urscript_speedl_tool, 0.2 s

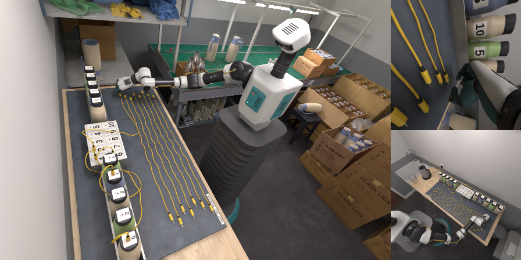R -329 821 1128, -42 77 48, -76 0 -65, 10, tips 18 30 106, 18 65 108, 7 44 74, -10 41 66, -21 40 59. Base. Camera 870, 15 68 71, 98 -21 0

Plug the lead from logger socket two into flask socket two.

speedl(in_tool([0.069, 0.054, 0.063, 0.16, -0.02, 0.14]), a=5)
rq_move(230)
set_thumb([0.000, 0.000, 0.000])
set_index([0.000, 0.000, 0.000])
set_middle([0.000, 0.000, 0.000])
set_ring([0.000, 0.000, 0.000])
set_little([0.000, 0.000, 0.000])
set_base([0.000, 0.000, 0.00])
